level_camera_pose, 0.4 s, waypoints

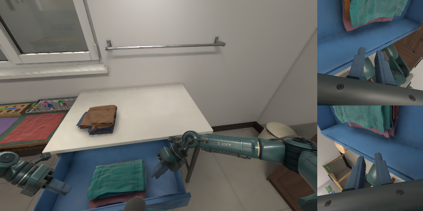R -14 528 237, -67 67 -32, 66 73 17, 18. L -343 529 181, 72 69 -11, 69 -72 3, 18. Base. Camera 1337, 0 60 80, 100 0 0
R497632309433567468566573517018 L414632295572569489569428503018 B500500500

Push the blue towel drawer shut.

R497630310433567468566573517018 L414630295572568489569428504018
